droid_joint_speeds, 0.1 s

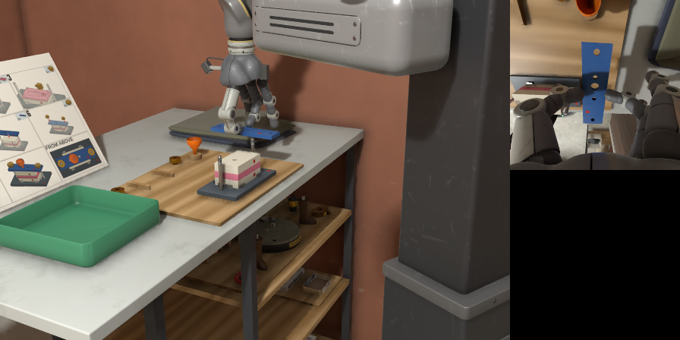R joints 17 63 7 86 -21 36 49, 649 -124 94, 1 0 -100, 47 -88 1, 33, tips 0 -30 158, 30 95 176, 0 26 160, -30 95 176. Torso joints 959. Base. Camera -502 586 470, 79 -51 -33, -55 -84 -3

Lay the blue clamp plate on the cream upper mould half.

[0.00, -0.24, 0.17, 0.42, -0.39, -0.13, -0.80, 0.88, 0.000, 0.000, 0.000, 0.000, 0.000, 0.000, 0.000, 0.000, 0.000, 0.000, 0.000, 0.000, 0.000, 0.000, 0.000, 0.00]
